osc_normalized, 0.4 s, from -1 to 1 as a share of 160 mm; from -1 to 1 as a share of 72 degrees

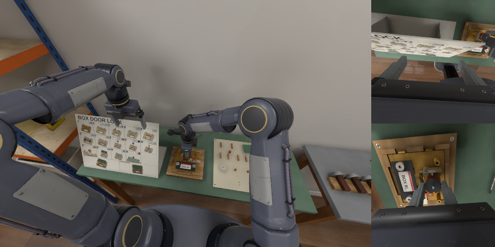R 438 57 931, 0 0 -100, 100 0 0, 35. L 404 300 1152, 0 0 -100, 0 -100 0, 110. Base. Camera 51 13 1590, 66 10 -74, 14 -99 0

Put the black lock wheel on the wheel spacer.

[0.003, 0.000, -0.061, 0.000, 0.000, 0.000, 0.53, 0.000, 0.000, 0.000, 0.000, 0.000, 0.000, -1.00, 0.000, 0.000, 0.000]
